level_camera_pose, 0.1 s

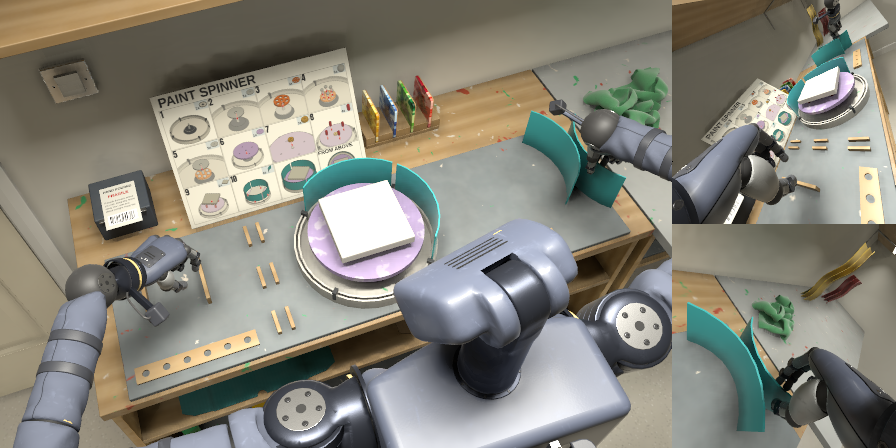R 516 1086 912, 0 100 0, 71 0 70, 18, tips 15 30 125, 23 63 125, 6 63 125, -10 40 66, -21 39 60. L -294 1008 607, 13 97 21, -52 25 -82, 10, tips 15 -30 124, 15 -66 126, 6 -44 74, -10 -40 66, -21 -39 60. Base. Camera 1199, -2 82 58, 100 3 0
R629772478500600500571500570018t500500500i500500500m500500500r500500500l500500500 L427752402513597521448525418010t500500500i500500500m500500500r500500500l500500500 B500500500

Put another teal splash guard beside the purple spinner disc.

R629772478500600500571500570006t501513498i498492498m498492497 L427752402513597521448525418011r500500499
